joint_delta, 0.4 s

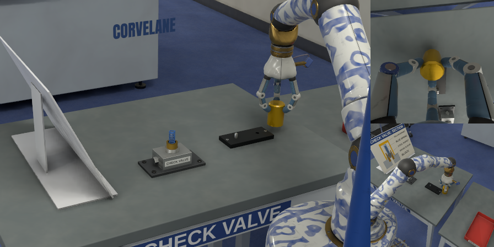R joints 17 46 -3 68 2 65 -165, 607 -190 77, 0 -1 -100, -82 57 -1, 38, tips 0 -27 145, 23 13 145, -24 14 146. Torso joints 503. Base. Camera -631 808 738, 79 -45 -42, -49 -87 3

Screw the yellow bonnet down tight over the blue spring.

R435421539596471486489485t500521490i473485484m527484484 B500500500
